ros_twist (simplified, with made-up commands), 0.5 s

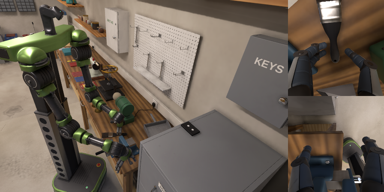R 599 -221 65, 1 0 -100, -65 -76 -1, 126, tips 0 -75 146, 12 74 147, -12 74 147. L 436 96 41, -2 0 -100, -19 98 1, 46, tips 0 32 146, 12 -31 147, -12 -33 148. Camera 824 -922 1151, -16 82 -55, 97 23 6

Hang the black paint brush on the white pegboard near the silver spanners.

right_twist: {linear: {x: 0.001, y: 0.001, z: 0.000}, angular: {x: 0.00, y: 0.00, z: 0.00}}
right_gripper: {position: 0.126}
right_thumb: {thumb_x: 0.000, thumb_y: 0.000, thumb_z: 0.000}
right_index: {index_x: 0.000, index_y: 0.000, index_z: 0.000}
right_middle: {middle_x: 0.000, middle_y: 0.000, middle_z: 0.000}
left_twist: {linear: {x: 0.000, y: 0.001, z: 0.000}, angular: {x: 0.00, y: 0.00, z: 0.00}}
left_gripper: {position: 0.046}
left_thumb: {thumb_x: 0.000, thumb_y: 0.000, thumb_z: 0.000}
left_index: {index_x: 0.000, index_y: 0.000, index_z: 0.000}
left_middle: {middle_x: 0.000, middle_y: 0.002, middle_z: -0.001}
